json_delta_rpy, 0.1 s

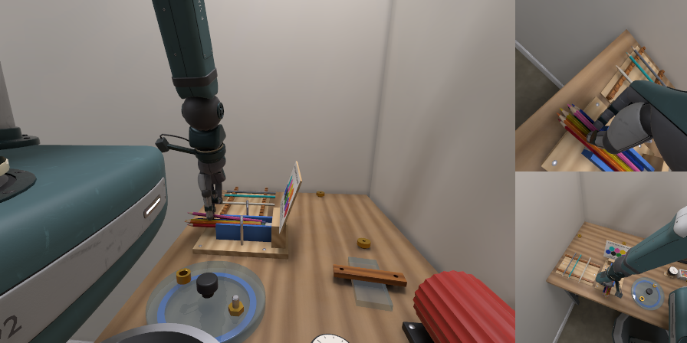R 123 445 940, 3 -33 -94, 4 94 -32, 0, tips 15 37 124, 16 56 126, 6 44 71. Base. Camera 256 -100 1184, -4 97 -25, 100 5 0

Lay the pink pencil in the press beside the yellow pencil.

{"arm": {"thumb": {"thumb_x": 0.1, "thumb_y": -2.1, "thumb_z": 0.0}, "index": {"index_x": 0.0, "index_y": 2.0, "index_z": 0.0}}}
